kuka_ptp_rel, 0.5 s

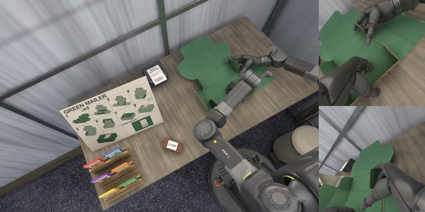R joints 44 36 -54 63 133 -35 1, 586 -124 53, -7 96 -25, 99 3 -15, 75, tips 15 -13 123, 17 112 121, 6 43 74, -10 41 66, -21 39 60. L joints 62 7 -75 84 48 -90 63, 438 -55 31, -38 4 -92, -92 13 38, 61, tips 15 -9 124, 21 -83 126, 4 -85 125, -13 -86 122, -28 -87 109. Torso joints 343. Base. Camera 178 430 1008, 39 -8 -92, -44 -89 -11

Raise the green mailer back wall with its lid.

R: PTP_REL {A1 -4.21, A2 7.07, A3 0.37, A4 13.41, A5 1.96, A6 4.49, A7 8.64}
R: GRIP(68.4)
R: SET_index({index_x -0.6, index_y -5.4, index_z 1.4})
L: PTP_REL {A1 -0.01, A2 -0.02, A3 0.01, A4 -0.11, A5 0.01, A6 0.04, A7 -0.07}
L: GRIP(64.5)
L: SET_thumb({thumb_x 0.5, thumb_y -1.4, thumb_z -0.4})
